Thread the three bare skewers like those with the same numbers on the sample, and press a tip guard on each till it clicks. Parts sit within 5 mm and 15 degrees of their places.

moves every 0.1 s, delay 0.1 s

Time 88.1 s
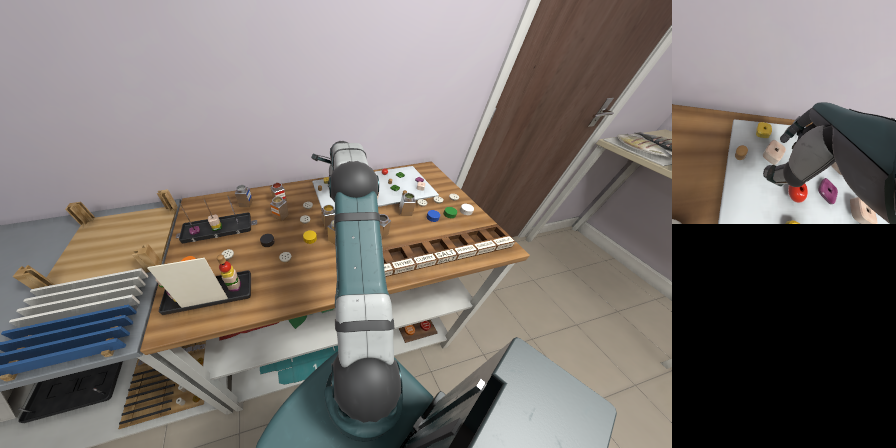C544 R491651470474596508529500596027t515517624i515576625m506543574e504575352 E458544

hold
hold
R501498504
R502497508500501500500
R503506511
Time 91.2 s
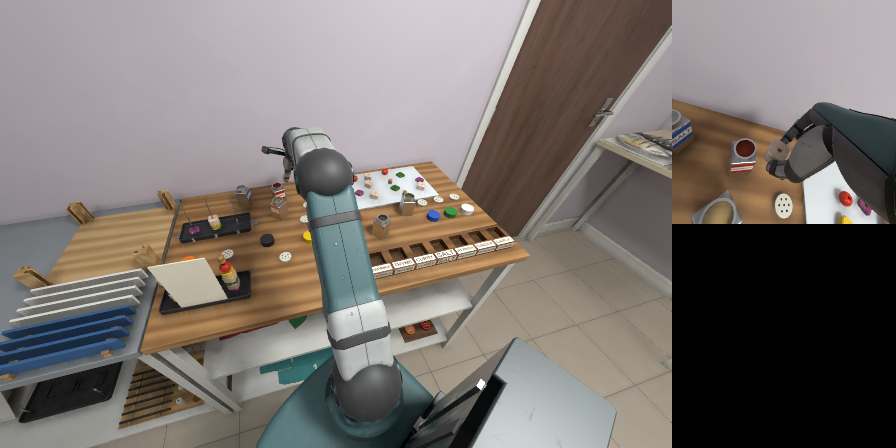C544 R445633449473596501503500600015t515525624i515566625m507544563e489561339 E458544

R449491474500491500500
R449491474500491500500
R449492474500491500500
R449491474500492500500
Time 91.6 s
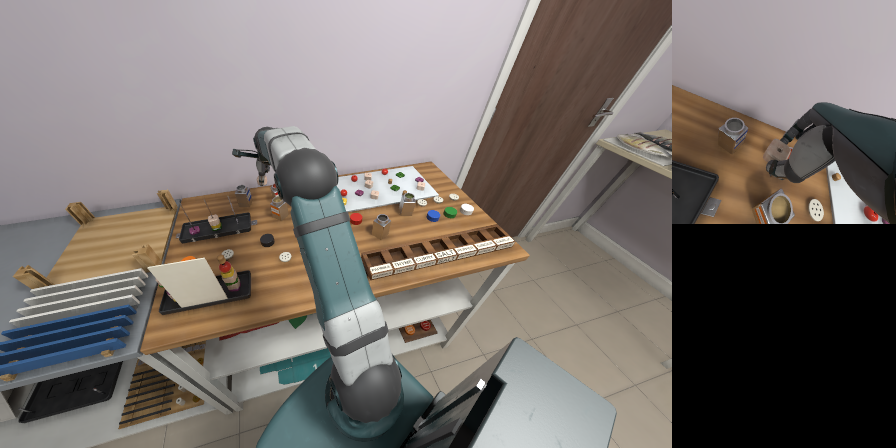C544 R426630440473596498491500600015t515525624i515566625m507544563e484560335 E458544

R449491474499492500500
R449491473500491500500
R449491473500491500500
R449491473500491501500
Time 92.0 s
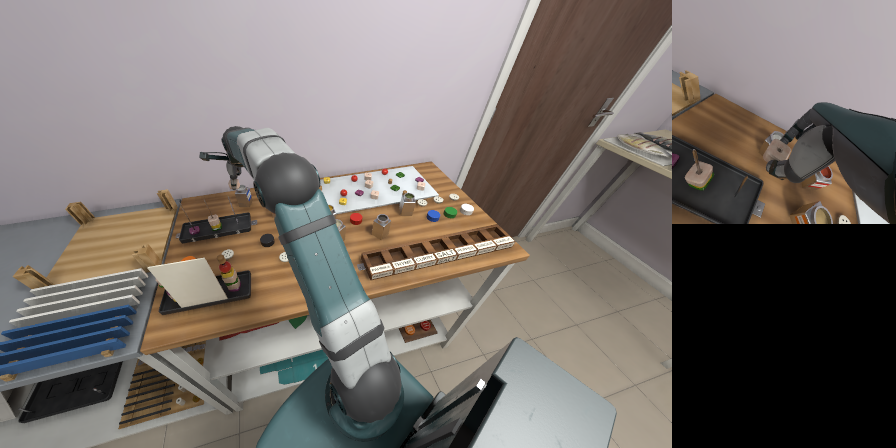C544 R405626428473596494478500598015t515525624i515566625m507544563e477560331 E458544

R449492474500492501500
R450492475500492500500
R454492476500492500500
R459494478500493500500
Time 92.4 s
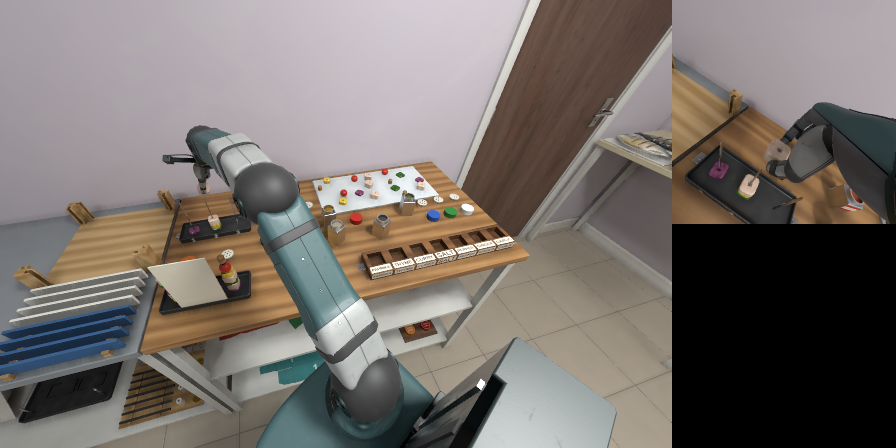C544 R384622418474596491466500594015t515525624i515566625m507544563e469563329 E458544

R465497481500495500500
R472500485500496501500
R480504490500497501500
R487505493500498500500
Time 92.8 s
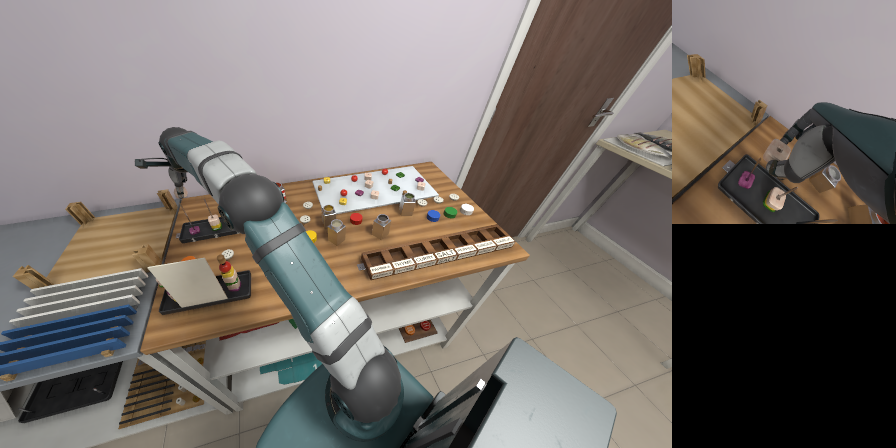C544 R371622410475596489459500591015t515525624i515566625m507544563e462567328 E458544

R494505496500499500500
hold
R500500500
hold
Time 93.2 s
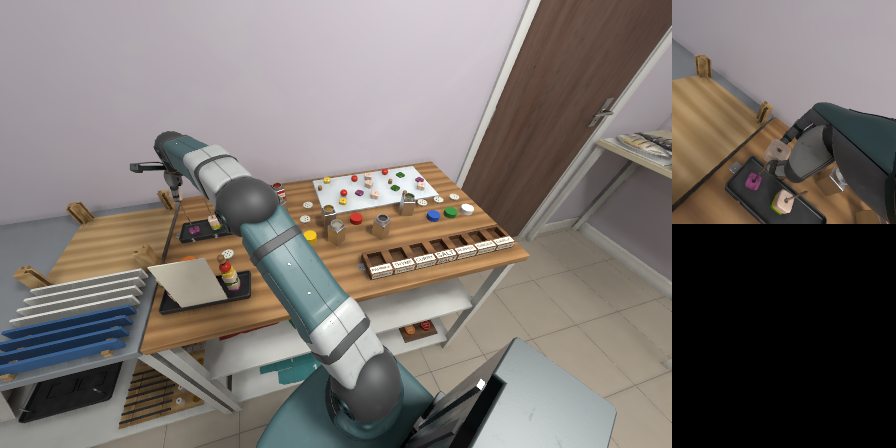C544 R369623409475596488458500591015t515525624i515566625m507544563e460569328 E458544

hold
hold
R500504499501499501500
R500509499502499501500
R500510499
